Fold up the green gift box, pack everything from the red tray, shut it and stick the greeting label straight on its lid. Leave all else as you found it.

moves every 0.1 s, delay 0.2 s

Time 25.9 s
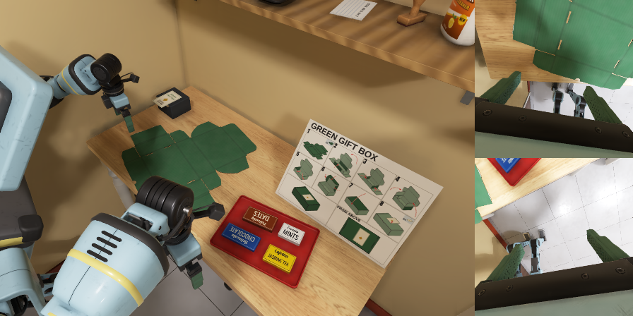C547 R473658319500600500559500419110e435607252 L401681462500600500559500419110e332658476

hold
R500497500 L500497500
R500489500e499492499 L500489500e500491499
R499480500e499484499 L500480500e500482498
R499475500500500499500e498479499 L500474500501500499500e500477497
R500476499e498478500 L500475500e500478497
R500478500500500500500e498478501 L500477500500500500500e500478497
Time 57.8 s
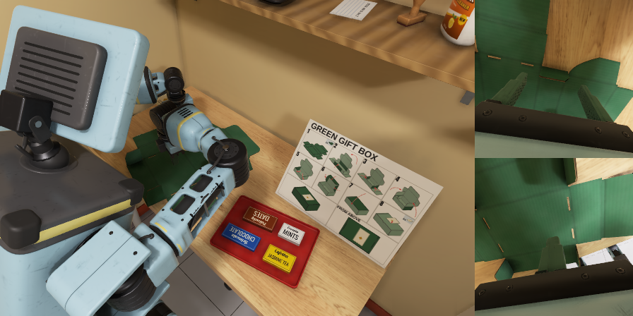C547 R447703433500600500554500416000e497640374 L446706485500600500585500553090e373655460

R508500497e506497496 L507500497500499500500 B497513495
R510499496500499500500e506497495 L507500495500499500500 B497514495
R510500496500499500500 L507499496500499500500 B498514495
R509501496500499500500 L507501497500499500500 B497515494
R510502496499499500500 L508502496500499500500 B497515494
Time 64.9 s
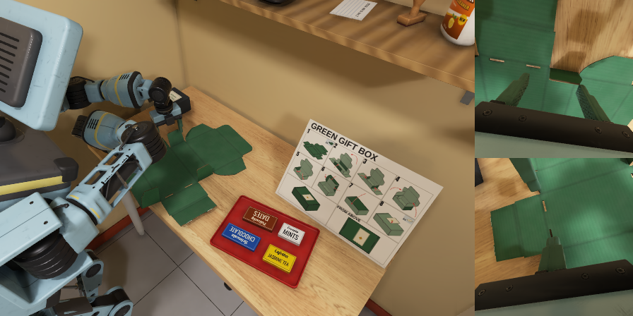C547 R406711456551579533554500416000e439646397 L433711477501600500584499554080e355659479

R516499510502500496500 L489501493
R513501508 L488502492
R510500506 L488503492499500500504
R505500504 L488504492
R502501502 L489504493500500500500
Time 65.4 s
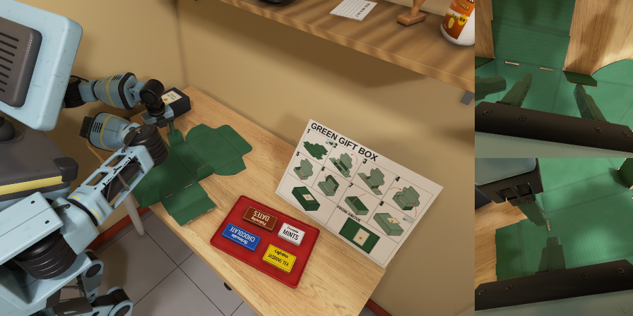C547 R413711461557574536554500416000e441647397 L427712473500600500584500554078e350661482

L493504495
L497504498500500500492
L499503498
L500503497500500501488
L501502498
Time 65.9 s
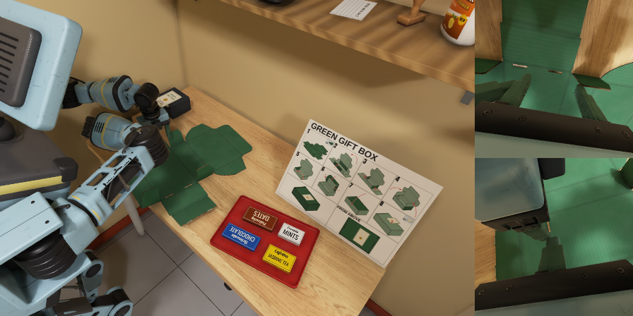C547 R414711461556574536554500416000e441647397 L423713470500600500584500554070e347663483

L501503499
hold
L500501500
hold
hold
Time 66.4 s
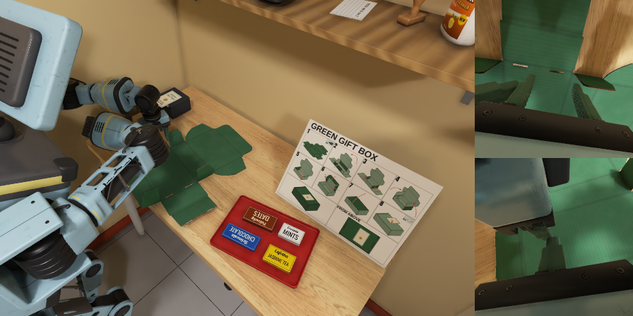C547 R414711461557574536554500416000e441647397 L424714470499600500584500554065e348663482

R489492490500500501500
R480485478499500502500
R490487466497500504500e515492493 L500500500
R507493457495500507500e531493484
R518497452494500509500e542496475
R522498451493500510500e544499470
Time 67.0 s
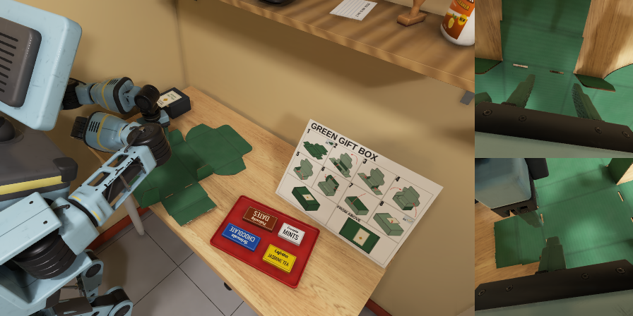C547 R410706448551579533554500416000e448644393 L424715470500600500584500554065e347663482

R524499453493501510500e543500466
R526499455493501510500e541501462
R530500457493500510500e542499455
R533501458493500510500
R536501461493500509500
